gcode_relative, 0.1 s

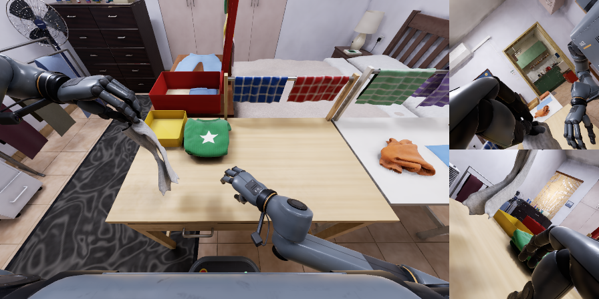R 364 -24 860, 36 32 -88, 67 56 48, 50, tips 17 14 124, 27 80 125, 6 80 125, -16 80 121. L 417 220 1117, -2 -64 -77, 3 77 -64, 0, tips 17 -47 120, 24 -58 125, 6 -57 125, -13 -50 121. Base. Head 0 50. Camera 127 0 1350, 64 0 -77, 0 -100 0

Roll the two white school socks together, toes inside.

T1 G91 G1 X0.0 Y0.0 Z0.0 A0.0 B0.0 C0.0 S49.9
